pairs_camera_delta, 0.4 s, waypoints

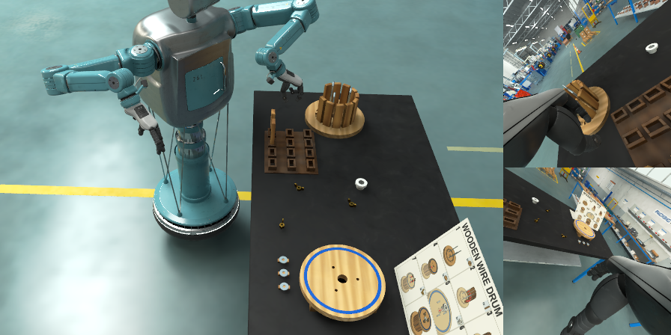R -337 -89 1600, -2 72 69, 69 51 -51, 96, tips 15 -12 123, 21 106 124, 4 106 125. L 162 -276 1926, 0 72 70, -99 11 -11, 16, tips 15 -25 124, 16 -69 125, 6 -43 74. Base. Camera 2157, 2 -72 -69

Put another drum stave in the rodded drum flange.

R: position x=+0 y=+0 z=+0 | L: position x=-70 y=+35 z=-8 rotation rx=-0.5 ry=+6.0 rz=+7.2 grip=-1 thumb thumb_x=+0 thumb_y=+0 thumb_z=+0 index index_x=+0 index_y=+0 index_z=+0 middle middle_x=+0 middle_y=+0 middle_z=+0 | base forward=+0 left=+0 turn_left=+0.0
